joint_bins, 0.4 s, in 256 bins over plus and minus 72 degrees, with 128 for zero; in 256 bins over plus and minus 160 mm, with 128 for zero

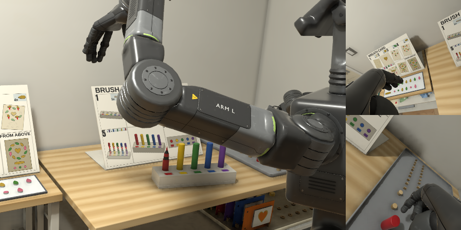R joints 99 100 -103 133 50 -64 64, 366 -427 71, 1 0 -100, 93 -36 1, 22, tips 15 21 124, 15 72 125, 6 43 74, -10 40 66, -22 39 60. L joints 117 48 -61 90 -101 107 -143, 498 281 418, 0 0 -100, -100 0 0, 96, tips 15 12 123, 21 -106 124, 4 -106 125, -13 -107 122, -28 -104 102. Torso joints 232. Base. Camera -176 999 543, 55 -80 -25, -81 -58 8

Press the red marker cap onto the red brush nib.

128 127 128 128 128 128 128 58 128 128 128 128 128 128 128 128 128 128 128 128 128 128 128 128 128 128 128 128 128 128 255 128 128 128 128 128 128 128 128 128 128 128 128 128 128 128 128 128 128 128
